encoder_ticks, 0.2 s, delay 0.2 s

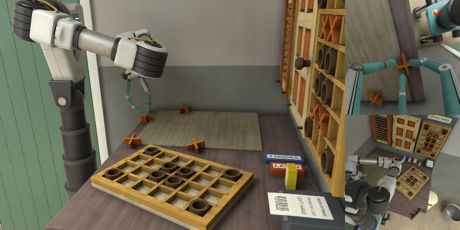R joints 71 6 -90 119 -119 102 157, 287 104 64, 21 0 -98, -67 73 -15, 33, tips 0 -23 200, 20 12 200, -20 11 199. Torso joints 441. Base. Camera 600 -1120 458, -15 93 -32, 99 14 -4
2860,2119,1027,3407,690,3210,3830,33,0,-23,200,20,12,200,-20,11,199,441,0,0,2048

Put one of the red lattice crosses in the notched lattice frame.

2841,2125,1002,3379,665,3185,3808,34,0,-23,199,20,12,200,-20,11,199,440,0,0,2048
